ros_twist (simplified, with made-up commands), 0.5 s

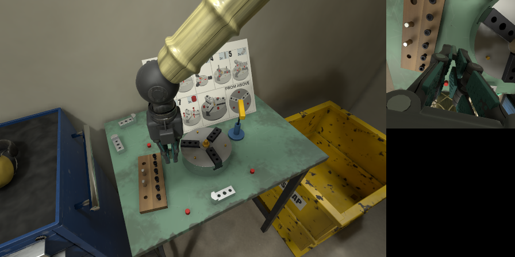R 635 -58 134, 1 1 -100, -35 -94 -1, 8. Camera 297 52 582, 61 -34 -71, -52 -85 -4

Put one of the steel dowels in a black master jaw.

twist: {linear: {x: 0.051, y: -0.151, z: -0.001}, angular: {x: 0.01, y: 0.00, z: -0.02}}
gripper: {position: 0.000}
